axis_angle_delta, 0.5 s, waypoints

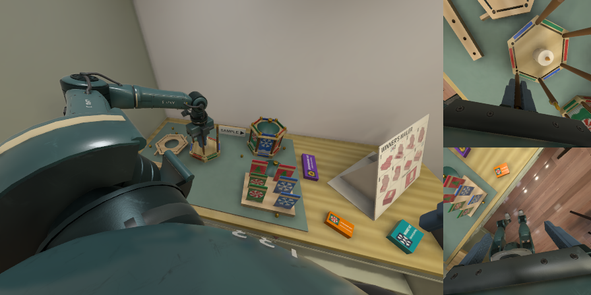R 330 -125 398, 0 0 -100, 0 -100 0, 110. L 359 499 129, 1 -1 -100, 100 -4 1, 11. Base. Head 48 44. Camera 84 61 594, 48 54 -69, 74 -67 0

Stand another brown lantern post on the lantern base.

left position: 0.0 0.0 -2.0; rotation: 0.67 0.74 0.00 0.5; gripper: 0.0
base: 0.0 0.0 0.0
